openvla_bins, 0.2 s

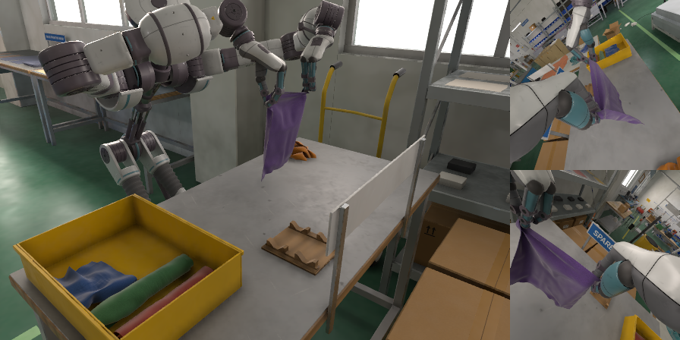R 42 -213 1103, -1 91 42, 92 18 -36, 0, tips 18 54 153, 31 64 155, 4 64 156. L 187 -289 1271, -1 91 42, 40 -38 83, 0, tips 19 -50 153, 29 -65 156, 6 -57 152. Base. Camera 1465, 1 -91 -42

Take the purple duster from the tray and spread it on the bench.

128 128 128 128 128 128 0 128 128 128 128 128 128 128 128 128 128 128 128 128 128 128 0 128 128 128 128 128 128 128 128 128 128 128 128
